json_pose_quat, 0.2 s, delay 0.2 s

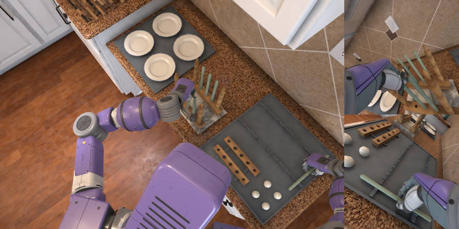R 418 -572 30, -19 -23 -95, 62 72 -30, 7, tips 15 36 124, 24 59 125, 6 59 125, -10 41 63. L 586 13 233, 21 -4 -98, -96 16 -22, 0, tips 35 -65 102, 21 -42 63, 5 -40 64, -10 -38 59. Base. Camera 192 -50 1118, 31 12 -94, 22 -98 -5
{"right": {"position": [0.418, -0.572, 0.030], "rotation": [0.052, -0.343, -0.927, 0.141], "gripper": 0.007, "thumb": [0.015, 0.036, 0.124], "index": [0.024, 0.059, 0.125], "middle": [0.006, 0.059, 0.125], "ring": [-0.010, 0.041, 0.063]}, "left": {"position": [0.586, 0.013, 0.233], "rotation": [0.067, -0.642, 0.759, -0.085], "gripper": 0.000, "thumb": [0.035, -0.065, 0.102], "index": [0.021, -0.042, 0.063], "middle": [0.005, -0.040, 0.064], "ring": [-0.010, -0.038, 0.059]}, "base": [0.000, 0.000, 0.000]}

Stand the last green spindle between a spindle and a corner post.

{"right": {"position": [0.425, -0.553, 0.063], "rotation": [0.021, -0.341, -0.929, 0.143], "gripper": 0.000, "thumb": [0.016, 0.047, 0.121], "index": [0.023, 0.054, 0.124], "middle": [0.006, 0.054, 0.123], "ring": [-0.010, 0.041, 0.058]}, "left": {"position": [0.589, 0.023, 0.265], "rotation": [0.053, -0.639, 0.763, -0.078], "thumb": [0.034, -0.066, 0.101], "index": [0.021, -0.041, 0.066], "middle": [0.005, -0.040, 0.065], "ring": [-0.010, -0.037, 0.059]}}
